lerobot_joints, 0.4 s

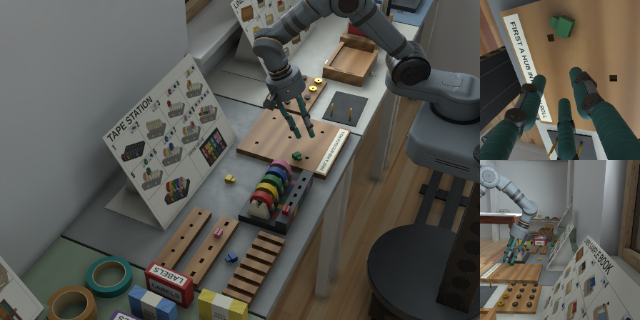R joints -4 -24 35 98 -15 82 59, 440 176 75, -40 -6 -92, 78 51 -37, 36. Torso joints 669. Base. Camera -18 1525 1232, 33 -67 -67, -90 -44 -1
{"j1.pos": -4.1, "j2.pos": -23.9, "j3.pos": 35.2, "j4.pos": 98.5, "j5.pos": -15.1, "j6.pos": 81.8, "j7.pos": 58.8, "grip.pos": 28, "t1.pos": 668.6, "forward.pos": 0.0, "left.pos": 0.0, "turn_left.pos": 0.0}

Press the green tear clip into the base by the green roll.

{"j1.pos": -1.3, "j2.pos": -19.4, "j3.pos": 44.2, "j4.pos": 89.0, "j5.pos": -6.8, "j6.pos": 93.4, "j7.pos": 42.0, "grip.pos": 28, "t1.pos": 668.6, "forward.pos": 0.0, "left.pos": 0.0, "turn_left.pos": 0.0}
